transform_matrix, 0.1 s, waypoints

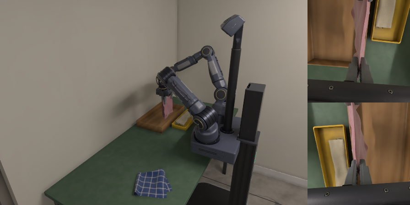R 497 -221 232, 0 9 -100, 100 1 0, 4. L 495 -100 229, 0 -8 -100, -100 -1 0, 5. Base. Camera -258 1282 922, 48 -78 -40, -86 -51 -4
right matrix: -0.010 1.000 0.001 0.497 0.996 0.010 0.090 -0.221 0.090 0.002 -0.996 0.232; gripper: 0.004
left matrix: 0.011 -1.000 -0.001 0.495 -0.996 -0.011 -0.085 -0.100 0.085 0.002 -0.996 0.229; gripper: 0.005
base: 0.000 0.000 0.000

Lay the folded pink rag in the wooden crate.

right matrix: -0.009 1.000 0.000 0.497 0.997 0.009 0.071 -0.221 0.071 0.000 -0.998 0.232; gripper: 0.006
left matrix: 0.011 -1.000 -0.001 0.496 -0.996 -0.011 -0.085 -0.100 0.085 0.002 -0.996 0.229; gripper: 0.006
base: 0.000 -0.084 -0.002
